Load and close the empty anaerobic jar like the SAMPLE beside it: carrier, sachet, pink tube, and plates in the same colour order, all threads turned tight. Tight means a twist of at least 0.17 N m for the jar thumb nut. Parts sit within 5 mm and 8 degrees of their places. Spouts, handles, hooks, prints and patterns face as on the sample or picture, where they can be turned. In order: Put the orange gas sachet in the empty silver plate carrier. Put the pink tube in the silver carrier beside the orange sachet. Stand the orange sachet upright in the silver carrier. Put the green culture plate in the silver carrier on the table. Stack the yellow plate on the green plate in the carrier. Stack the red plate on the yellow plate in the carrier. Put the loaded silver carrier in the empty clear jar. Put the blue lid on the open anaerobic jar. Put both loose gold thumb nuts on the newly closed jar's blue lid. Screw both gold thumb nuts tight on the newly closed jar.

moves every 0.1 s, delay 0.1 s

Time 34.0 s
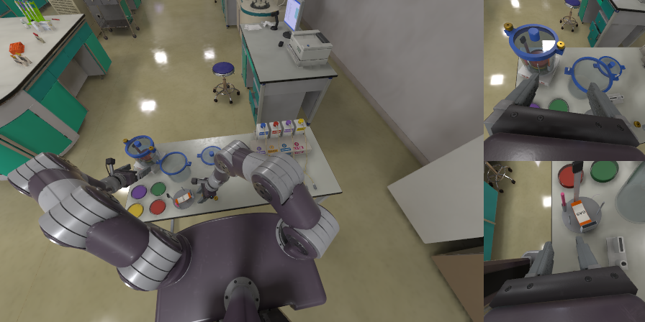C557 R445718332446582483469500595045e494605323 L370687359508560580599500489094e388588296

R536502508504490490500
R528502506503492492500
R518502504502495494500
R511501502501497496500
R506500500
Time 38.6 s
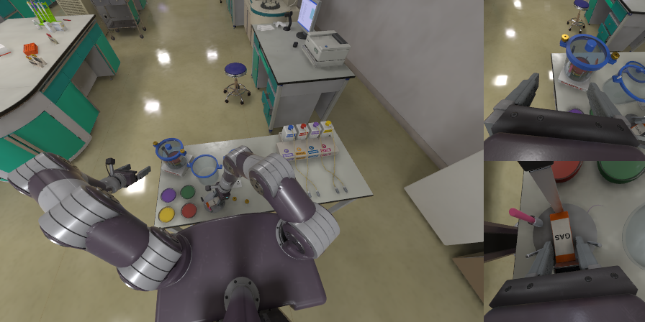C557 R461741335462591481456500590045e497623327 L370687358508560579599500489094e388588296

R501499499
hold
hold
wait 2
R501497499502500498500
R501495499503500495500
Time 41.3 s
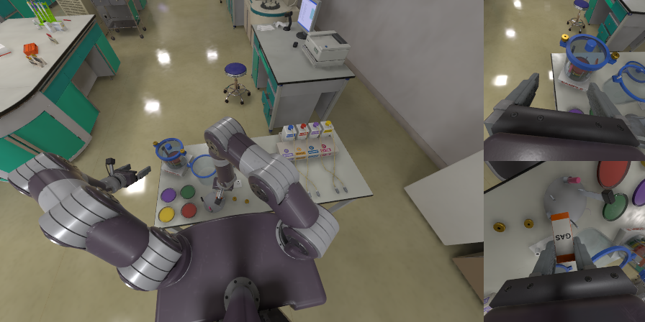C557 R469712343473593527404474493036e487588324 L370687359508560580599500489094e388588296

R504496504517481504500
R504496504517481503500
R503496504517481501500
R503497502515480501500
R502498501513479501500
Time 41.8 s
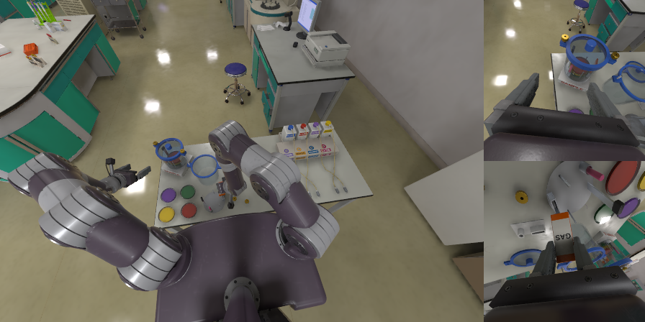C557 R471710345460583539413478456036e490594326 L370687359508560580599500489094e388588296

R502499500510477501500
R501500499507476502500
R501500498504475503500
R500501497501475503500
R500501496499475504500
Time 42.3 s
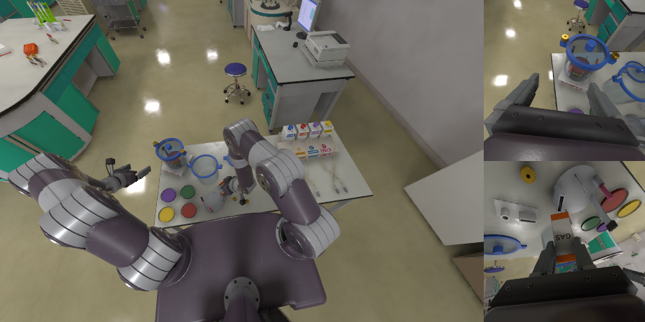C557 R470711344442577527441483421036e500598335 L370687359508560580599500489094e388588296

R499501495498475505500
R500501495498475506500
R500502495498476507500
R500501495498476508500
R500501495499476509500
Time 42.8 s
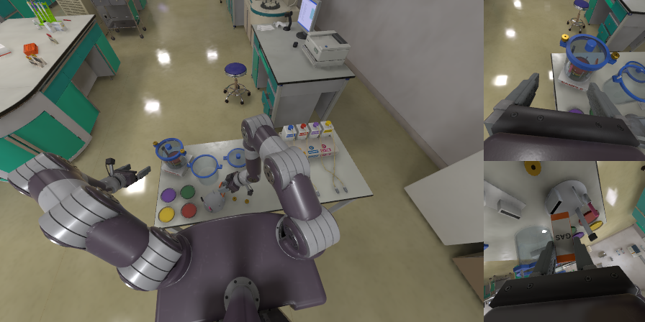C557 R469712342428570496482476404036e512602343 L369687358508560580599500489094e388588296

R500501495500476511500
R500502494501477512500
R500502494503479512500
R500502495506480513500
R500502496508482513500
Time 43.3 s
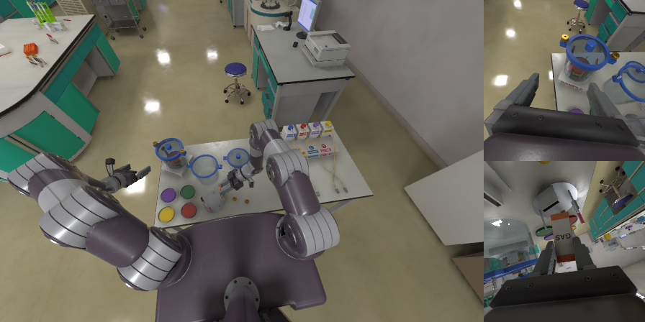C558 R469713340423555468526482405036e517613347 L369687358508560579599500489094e388588296

R500503497509485511500
R500502497510489508500
R500501498508494505500
R500500499505497503500
hold
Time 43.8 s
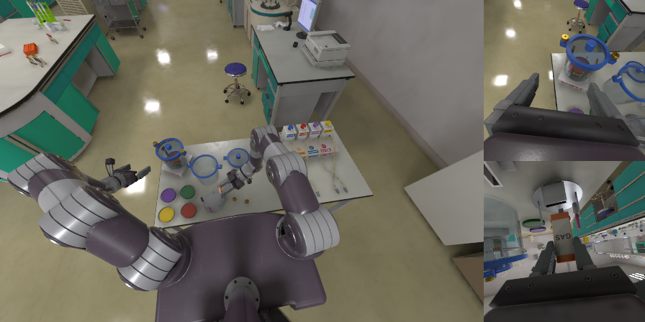C558 R468714339422550462544500410036e518618347 L369687358508560580599500489094e388588296

hold
R501499499500500500500
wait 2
R501501499501500499500
R501503500501499497500
R501504500502499496500
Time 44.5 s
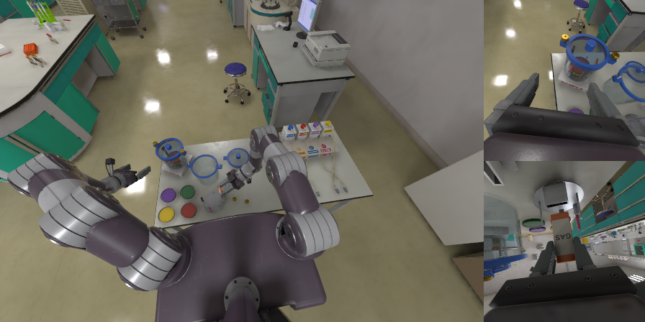C558 R468715339424553461545500411036e517618347 L369687358508560580599500489094e388588296

R501505500502499495500
R501506500503499495500
R501506500502500496500
R501506499501500498500
R502506499
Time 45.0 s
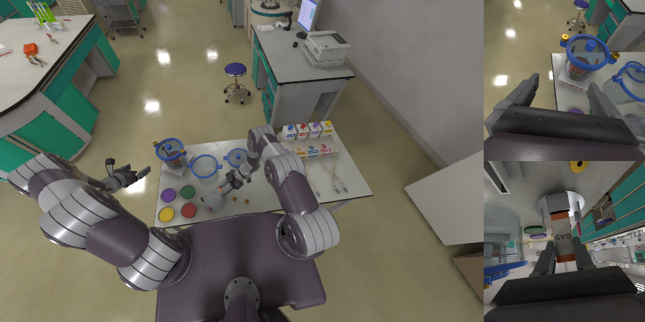C557 R468719339428558462546499411036e515617347 L369687358508560580599500489094e388588296

R501505499
R501498499
R501496499
hold
hold
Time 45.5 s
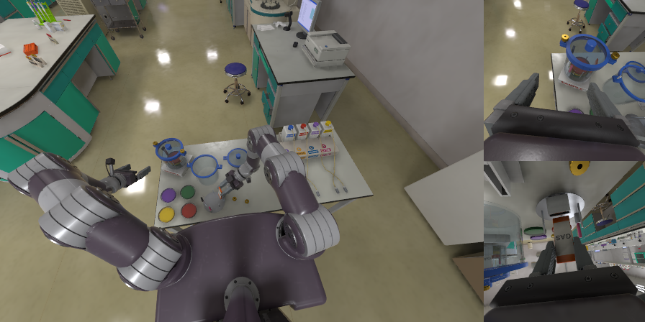C558 R468719339428559463546499411036e515617347 L369687358508560580599500489094e388588296

hold
hold
R502499500501500499500
R502498500502500498500
R502497499503500496500
R502497499503500494500
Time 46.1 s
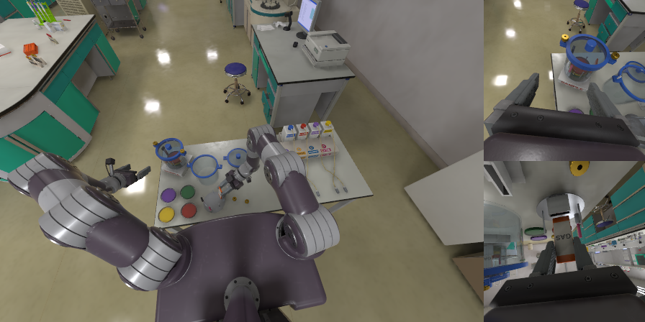C558 R468718339430562464546500411036e514615346 L369687358508560579599500489094e388588295

R503497499504500494500
R503497499504500494500
R503497499503500495500
R502498500502500497500
R502499500
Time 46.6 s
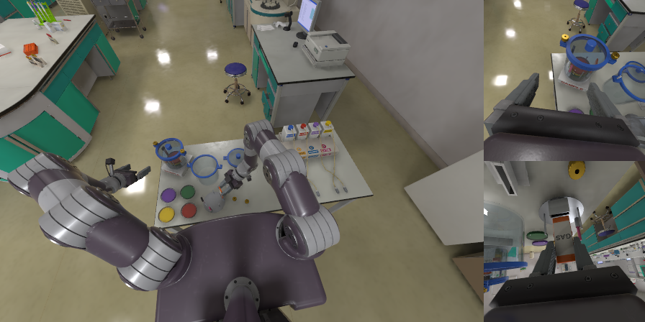C557 R469717340436570468545501411036e512609345 L369687358508560580599500489094e388588296

hold
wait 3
R501500499
R501503499
R501505499
R501505499
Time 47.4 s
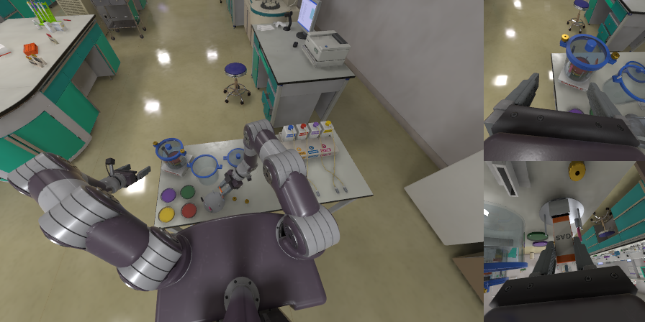C558 R469718340436570468546501411036e512610345 L369687358508560580599500489094e388588296

R501505499
R501505499
R501505499
R501505499
R501505499
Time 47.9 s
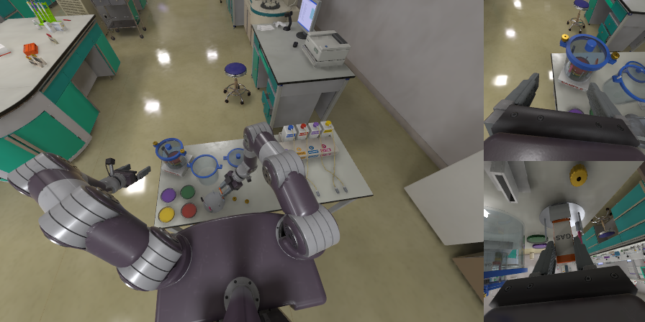C558 R469721339436570468546501411036e512613345 L369687358508560580599500489094e388588296

R501505500
R501505500
R501505499
R501505499
R501505499
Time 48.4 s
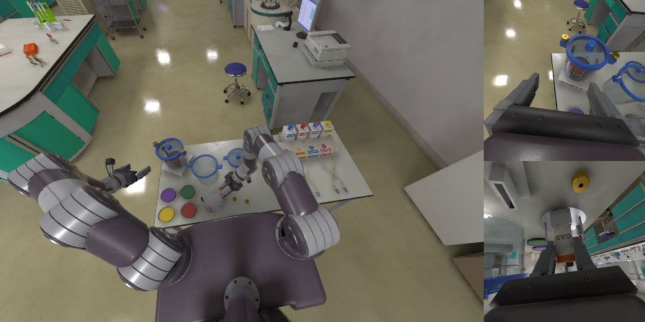C558 R469725339436570468545501411036e512617345 L369687358508560579599500489094e388588296

R501505499
R502505499
R502505499
R501499499
R501499499
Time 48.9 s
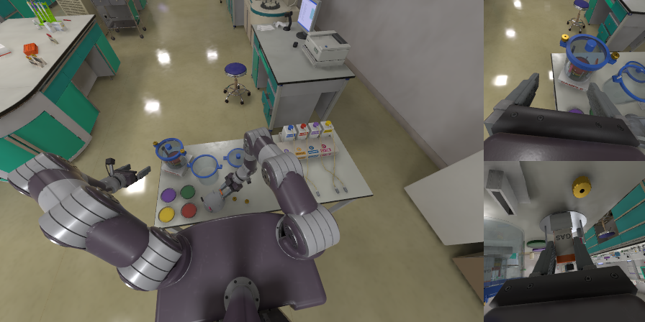C557 R469727340436569468545501411036e512619345 L369687359508560580599500489094e388588296

hold
hold
hold
hold
R501501499
R501503500
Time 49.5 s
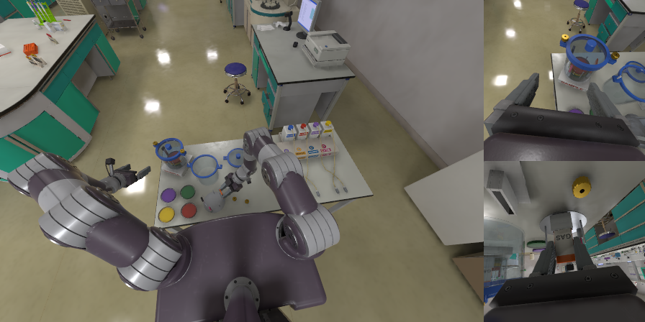C558 R469727340436570468545501411036e512619345 L369687358508560580599500489094e388588296

hold
hold
R502500499
hold
hold
hold
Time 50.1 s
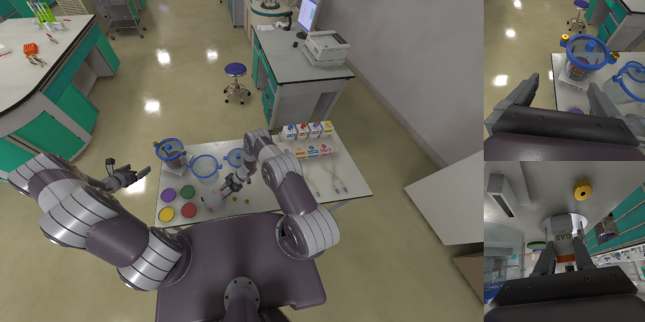C558 R469728340436570468545501411036e512620345 L369687358508560580599500489094e388588296

R501499499500500499516
hold
hold
hold
R502496500 L502499499500501501500
R504490500 L504501498499504502500
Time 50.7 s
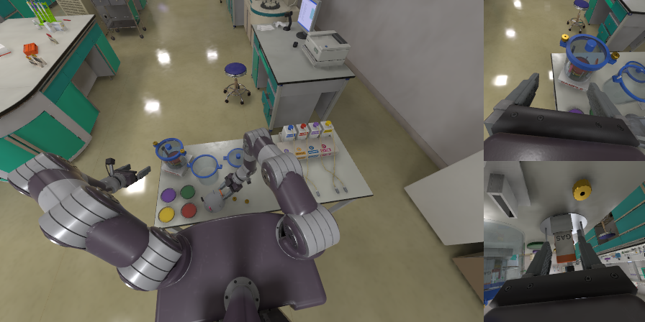C558 R469728340436570468545501411052e512619345 L369687358508560579599500489094e388588296

R506482501501501500500 L508503498498509505500
R508476503501503499500 L511505497497513508500
R508475505502507498500 L514507497496518510500
R508479505503513495500 L516509496495521512500
R508483506504518492500 L518511495495523514500
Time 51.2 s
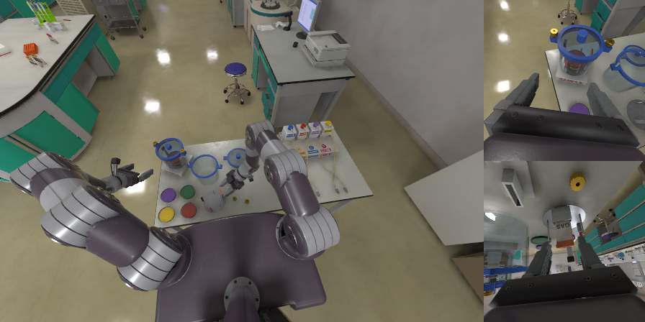C558 R472718342436573475538502408052e514606345 L374690358518566573594511467094e388589297

R509485506504522488500 L519512494495524514500
R511484507503524485500 L519512495496525514500
R514484507503524483500 L517511495497525514500
R515484506502523483500 L517510495497525513500
R514485505500524484500 L517509495497525512500
